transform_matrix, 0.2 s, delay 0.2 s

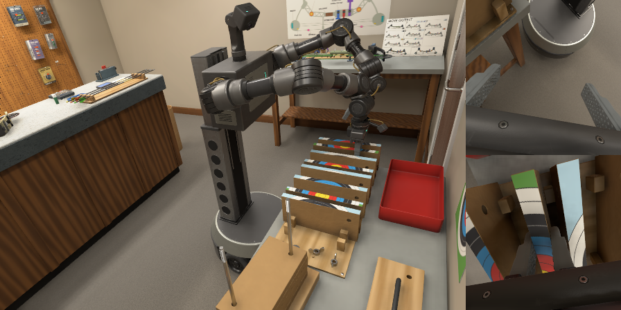R 591 -53 118, 0 0 -100, 0 -100 0, 20. L 501 216 124, -44 -30 -85, -57 82 0, 110. Base. Camera 761 -1162 785, -51 70 -50, 85 51 -14
right matrix: 1.000 0.004 0.002 0.591 0.004 -1.000 -0.003 -0.053 0.002 0.003 -1.000 0.118; gripper: 0.020
left matrix: -0.697 -0.566 -0.440 0.501 -0.479 0.824 -0.302 0.216 0.534 0.000 -0.845 0.124; gripper: 0.110
base: 0.000 0.000 0.000

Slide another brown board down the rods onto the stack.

right matrix: 1.000 0.000 -0.002 0.590 0.000 -1.000 0.013 -0.055 -0.002 -0.013 -1.000 0.226; gripper: 0.000
left matrix: -0.697 -0.566 -0.439 0.500 -0.479 0.824 -0.302 0.216 0.533 0.000 -0.846 0.125
